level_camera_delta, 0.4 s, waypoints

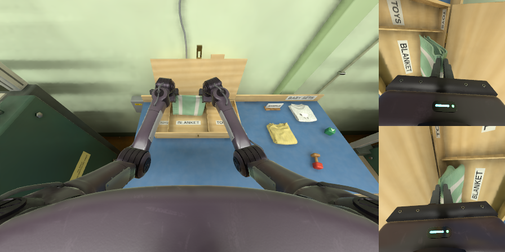R 92 576 587, -8 85 53, -5 53 -85, 7. L -98 575 589, 8 85 53, -4 -53 85, 7. Base. Head 0 57. Camera 785, 0 84 54, 100 0 0

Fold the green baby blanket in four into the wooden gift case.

R499483547508501500498 L500482547509499500497 B500500500
